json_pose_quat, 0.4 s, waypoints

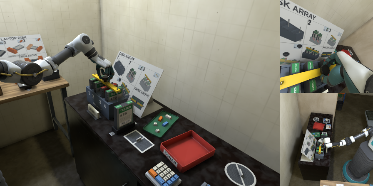R 648 -403 197, 0 0 -100, 32 -95 0, 31, tips 15 25 124, 24 70 126, 6 71 126, -10 40 66, -21 39 60. Base. Camera -205 -880 638, 84 26 -48, 32 -94 6
{"arm": {"position": [0.648, -0.403, 0.197], "rotation": [0.002, -0.986, -0.164, 0.001], "gripper": 0.031, "thumb": [0.015, 0.025, 0.124], "index": [0.024, 0.070, 0.126], "middle": [0.006, 0.071, 0.126], "ring": [-0.010, 0.040, 0.066], "little": [-0.021, 0.039, 0.060]}, "base": [0.000, 0.000, 0.000]}

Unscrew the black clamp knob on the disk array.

{"arm": {"position": [0.646, -0.404, 0.197], "rotation": [0.003, -0.847, -0.532, 0.002], "gripper": 0.013, "thumb": [0.018, 0.054, 0.114], "index": [0.022, 0.054, 0.121], "middle": [0.006, 0.056, 0.120], "ring": [-0.010, 0.040, 0.062], "little": [-0.020, 0.039, 0.056]}}
